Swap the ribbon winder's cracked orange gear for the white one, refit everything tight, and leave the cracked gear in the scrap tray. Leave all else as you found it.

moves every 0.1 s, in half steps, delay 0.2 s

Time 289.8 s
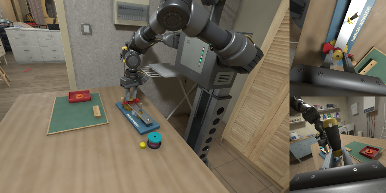C528 R473562484485505401401500515026e514534603 L490597421500600500412500452031e524490383

L500502500500618500500
L500502500500618500500e498508496
L500502500500618500500
L500502500500620500500
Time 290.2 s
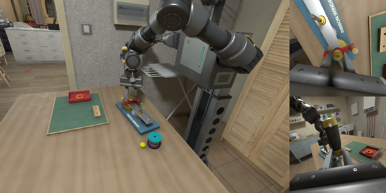C528 R473562484485505401401500515026e514534604 L490597421500600500404500529031e524490383

L500502500500614500500
L500502500500574500500
L500502500500532500500
hold
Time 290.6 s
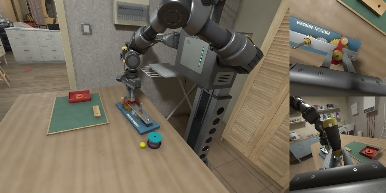C528 R473562484485505401401500515026e514534604 L490597421500600500446500584031e525488385

hold
L500502500500500500500
hold
hold
L501504498501498498510
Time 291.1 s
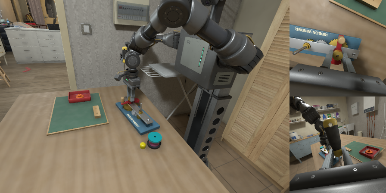C528 R473562484485505401401500515026e514534604 L490597421500600500449500586031e525488386

L501504498500498500507
hold
L500500500
L502498501500476500500
L502498501500434500500
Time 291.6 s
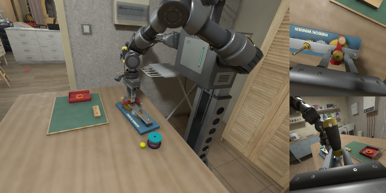C528 R473562484485505401401500515026e514534604 L490598421500600500449500586038e525488386

L501500498500398500500
L501500498502384501500
L501500498500380500500
L503500500500380500500
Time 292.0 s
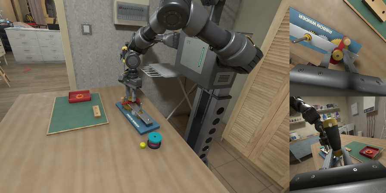C528 R473562484485505401401500515026e514534604 L490597421500600499415500553038e524492382

L500500500500382500500
L500500500500382500500e496520485
L500500500500380500500
L502500501500382500500
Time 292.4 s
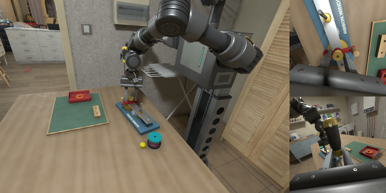C528 R473562484485505401401500515026e514534604 L490597421500600500403500475038e523497378

L502500501500380500500
L502500501500380500500
L502500501500380500500
L502500501500380500500e496518495
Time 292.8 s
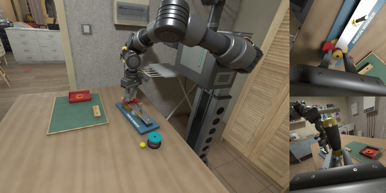C528 R473562484485505401401500515026e514534604 L490597421500600500451500413038e522502375

L500500500500380500500
L500500500498382499500
L500500500498380499500e498506503
L499500502500380500500
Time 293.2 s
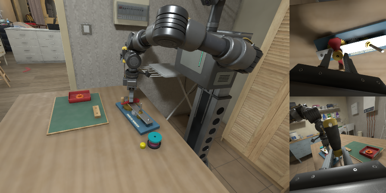C528 R473562484485505401401500515026e514534604 L490597421500600500528500404038e521506374

L499500502500380500500e502492501
L500500500500380500500e500500500
L500498500500380500500e500500500
L500500500500380500500e499498504
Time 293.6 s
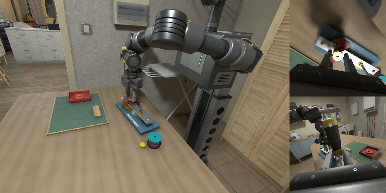C528 R473562484485505401401500515026e514534604 L490597422500600500589500454038e521505374

L500500500500380500500
L500500500500378500500e500494503
L500500500500380500500e500498500
L498500499500380500500
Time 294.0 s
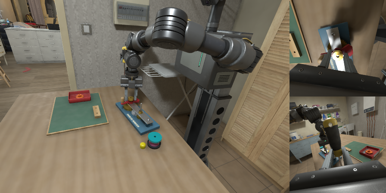C528 R473562484485505401401500515026e514534604 L490597422500600500595500532038e521506374

L500500497500404500500e501504496
L501500498500446500500
hold
hold
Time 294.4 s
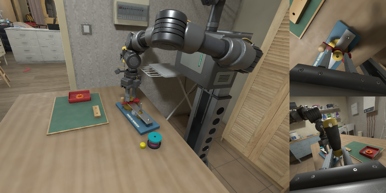C528 R473562484485505401401500515026e514534604 L490597421500600500551500586038e521506374

L500500500500500500462
hold
hold
hold
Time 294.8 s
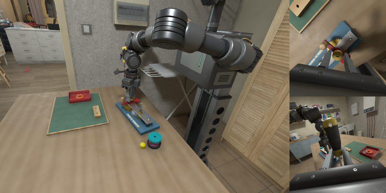C528 R473562484485505401401500515026e514534604 L490597421500600500548500588038e521506374

hold
hold
L500500500500526500500
L500500500500570500500
L502500501500606500500e503476510
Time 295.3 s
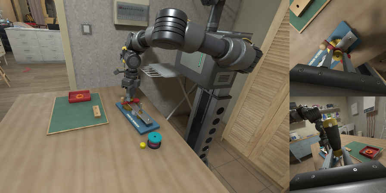C528 R473562484485505401401500515026e514534604 L490597421500600500549500587030e521506374

L502500501500620500500
L503500500500624500500
L501500498500624500500e505474513
L501500498500624500500
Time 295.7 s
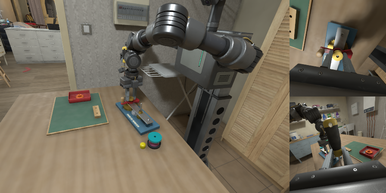C528 R473562484485505401401500515026e513534603 L490597422500600500593500537030e522501376

L501500498500622500500
L501500498500622500500
L501500498500624500500e505470521
L501500498500622500500
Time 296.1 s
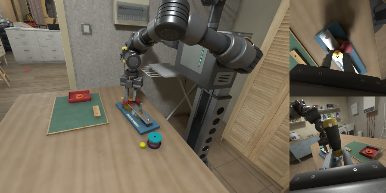C528 R473562484485505401401500515026e514534604 L490597422500600500590500456030e523497378

L501500498499622502500
L500500497499622502500
L500500497500626500500e503488510
L500500497500624500500
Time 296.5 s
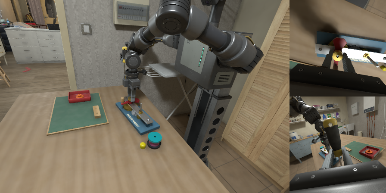C528 R473562484485505401401500515026e514534604 L490597421500600500529500404030e524492382

L500500497500624500500e501500498
L498500499500622500500
L498500499500624500500e499506494
L498500499500622500500
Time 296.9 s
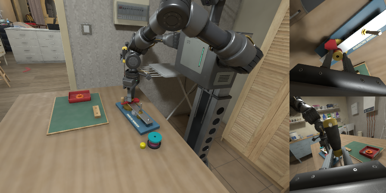C528 R473562484485505401401500515026e514534604 L490598421500600500449500414030e524491383

L498500499502624501500e499504494
L500500500502624501500
L500500500500624500500e499504494
L498500499500624500500
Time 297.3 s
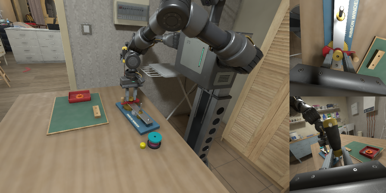C528 R473562484485505401401500515026e514534604 L490598421500600500402500479030e524491383

L500500500500622500500e498506496
L500500500500622500500
L500500500500622500500
L500500500500600500500
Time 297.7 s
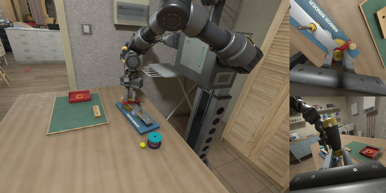C528 R473562484485505401401500515026e514534604 L490598421500600500419500558029e524491383

L500500500500554500500
hold
hold
hold
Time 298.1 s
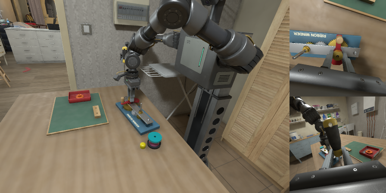C528 R473562484485505401401500515026e514534604 L490598421500600500461500592029e524489385

L500500500500500500510
L500500500500500500509
hold
hold
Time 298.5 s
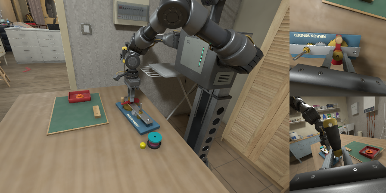C528 R473562484485505401401500515026e514534604 L490598421500600500461500592038e524489385

L501498498500492500500
L501498498500454500500
L501500498500412500500
L500500500500386500500
L501500498500380500500
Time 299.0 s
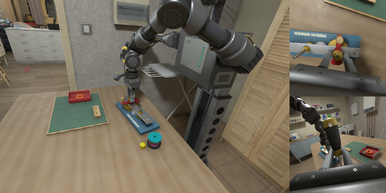C528 R473562484485505401401500515026e514534604 L490597421500600500445500583038e524490383

L501500498500378500500
L501500498500376500500
L502500501500378500500
L502500501500380500500e496520488
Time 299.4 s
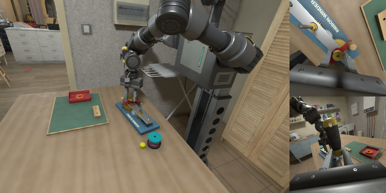C528 R473562484485505401401500515026e514534604 L490598421500600500401500517038e523495379

L502500501500378500500
L500500500500378500500
L502500501500378500500
L503500500500378500500
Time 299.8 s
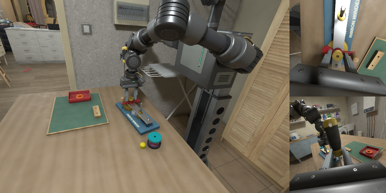C528 R473562484485505401401500515026e514534604 L490597421500600500420500440038e522500376

L502500501498378499500
L500500500498376499500e495522497
L499500502500378500500e497514498
L499500502500378500500e500500500
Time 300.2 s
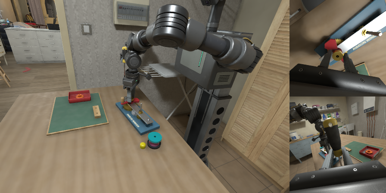C528 R473562484485505401401500515026e514534604 L490598421500600500490500401038e521505374

L502500501500378500500
L500500500500378500500e500500500
L500500500500378500500e500498500
L500500500500380500500e499498504
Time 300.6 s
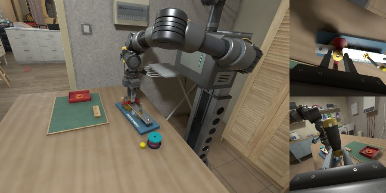C528 R473562484485505401401500515026e514534604 L490598422500600500566500425038e521506374

L500500500500378500500e500496503
L500500500500376500500
L500498500500378500500e500496503
L500500500501376498500e500500500
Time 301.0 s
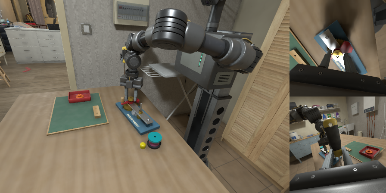C528 R473562484485505401401500515026e514534604 L490598422500600500600500497038e521506374

L498498499500380500500
L500500497500378500500e500500500
L501500498500378500500
L501500498500386500500
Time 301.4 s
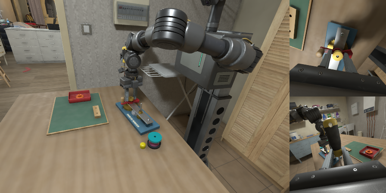C528 R473562484485505401401500515026e514534604 L490597421500600500570500571038e521506374

L500500500501422498500
hold
L500500500500494500500
L500500500500500500462
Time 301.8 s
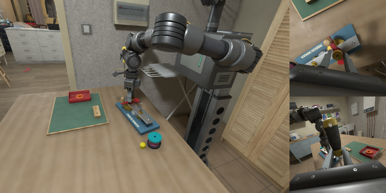C528 R473562484485505401401500515026e514534604 L490598421500600500513500599038e521509373

Le500492503
hold
hold
hold
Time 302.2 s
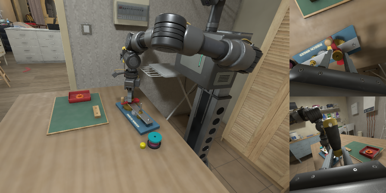C528 R473562484485505401401500515026e514534604 L489598421500600500512500599031e521508373

hold
L501500498499508502500
L503500500499546502500
L502500501500588500500
L502500501500616500500
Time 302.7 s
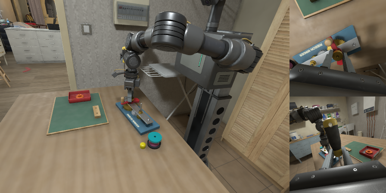C528 R473562484485505401401500515026e514534604 L489598421500600500516500599030e521507373

L503500500500622500500e504472512
L503500500500622500500
L503500500500622500500
L501500498500622500500
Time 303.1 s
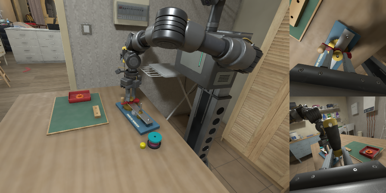C528 R473562484485505401401500515026e514534604 L490598422500600500579500561030e522503375

L501500498500624500500e505472513
L501500498500622500500
L501500498499624502500
L501500498499622502500e506470519
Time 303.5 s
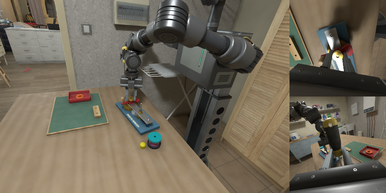C528 R473562484485505401401500515026e514534604 L490598422500600500599500483030e522498378

L500500497500622500500
L500500497500620500500
L500500497500622500500
L500500497500622500500e503486510
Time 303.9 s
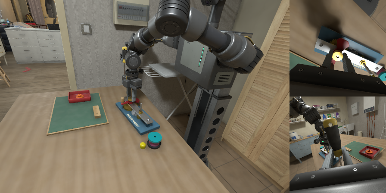C528 R473562484485505401401500515026e514534604 L490598422500600500555500416030e523493381

L500500497500622500500
L498500499502622501500e501500498
L498500499502622501500
L498500499502622501500e499504494
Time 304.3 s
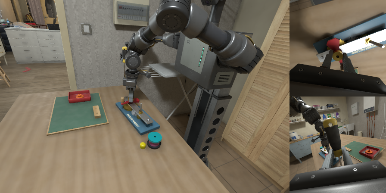C528 R473562484485505401401500515026e514534604 L490598421500600500476500403030e524491383

L498500499502622501500
L498500499500622500500e499506494
L500500500500622500500
L500500500500622500500e498506496
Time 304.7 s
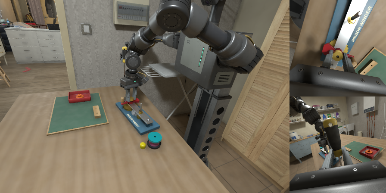C528 R473562484485505401401500515026e514534603 L490598421500600500412500452030e524491383

L499500502500622500500
L499500502500622500500e498504496
L499500502500622500500
L500500500500622500500
